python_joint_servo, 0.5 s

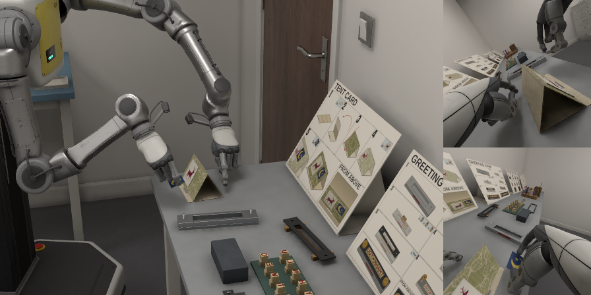R joints 6 12 -9 121 -21 -97 82, 551 -353 70, 38 14 -92, 36 -93 1, 19, tips 16 27 122, 18 75 124, 7 49 67, -11 47 60. L joints 96 -1 -130 47 -143 -17 -87, 664 -215 13, 2 -23 -97, -40 89 -22, 0, tips 27 -85 103, 31 -118 131, 5 -44 70, -11 -41 63. Torso joints 721. Base. Camera 832 -2085 969, -8 91 -42, 100 9 -1
right.servo_j([0.107, 0.217, -0.164, 2.117, -0.367, -1.693, 1.437])
right.gripper.move(0.019)
right.move_thumb(0.016, 0.027, 0.122)
right.move_index(0.018, 0.075, 0.124)
right.move_middle(0.007, 0.049, 0.067)
right.move_ring(-0.011, 0.047, 0.060)
left.servo_j([1.676, -0.022, -2.275, 0.820, -2.502, -0.293, -1.518])
left.gripper.move(0.000)
left.move_thumb(0.027, -0.085, 0.103)
left.move_index(0.031, -0.118, 0.131)
left.move_middle(0.005, -0.044, 0.070)
left.move_ring(-0.011, -0.041, 0.063)
torso.move(0.721)
base.move(0.000, 0.000, 0.000)

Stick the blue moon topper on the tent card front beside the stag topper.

right.servo_j([-0.066, 0.213, -0.178, 2.170, -0.390, -1.280, 1.698])
right.gripper.move(0.004)
right.move_thumb(0.017, 0.042, 0.118)
right.move_index(0.020, 0.060, 0.119)
right.move_ring(-0.011, 0.046, 0.061)
left.move_thumb(0.027, -0.085, 0.102)
left.move_middle(0.006, -0.043, 0.070)
